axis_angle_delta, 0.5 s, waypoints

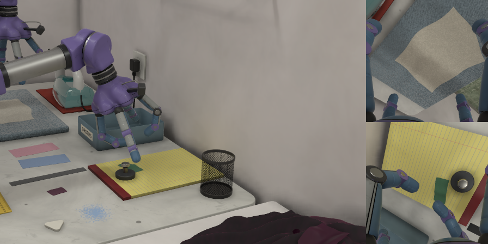R 764 -315 87, 39 -19 -90, -80 42 -44, 41, tips 0 -32 163, 139 0 164, 0 29 163, -143 0 161. L 604 258 151, 0 0 -100, 0 -100 0, 195, tips 0 110 179, 110 0 179, 0 -110 179, -110 0 179. Camera 111 -1534 621, 51 79 -33, 85 -53 5

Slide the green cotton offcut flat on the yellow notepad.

right position: 0.2 -0.1 0.4; rotation: -0.56 -0.45 0.70 2.9; gripper: 4.0; thumb: 0.0 0.2 0.0; index: 0.7 0.0 -0.7; middle: 0.0 0.1 0.0; ring: -0.4 0.0 -0.3
left position: 0.0 0.0 0.0; rotation: 0.99 -0.11 -0.12 0.1
